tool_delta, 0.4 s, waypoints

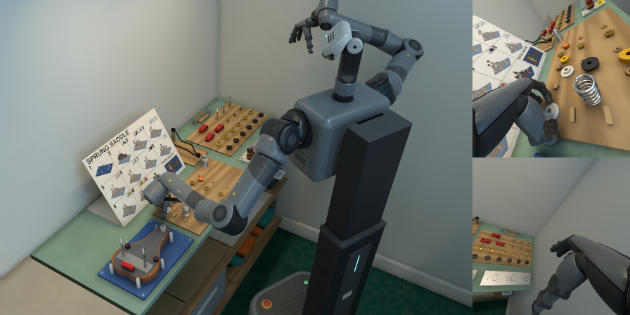R 299 787 1777, 0 100 0, -54 0 84, 96, tips 17 -13 122, 29 106 123, 6 107 125, -18 107 121. L -239 1279 1276, 1 100 0, 7 0 -100, 17, tips 17 -23 108, 26 -69 109, 6 -44 69, -13 -40 61. Base. Camera 1287, 2 62 79, 100 -3 0

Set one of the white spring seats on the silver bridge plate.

R500500500 L500501475500500500485t501497499i500505498m500500497r500499498 B500500500
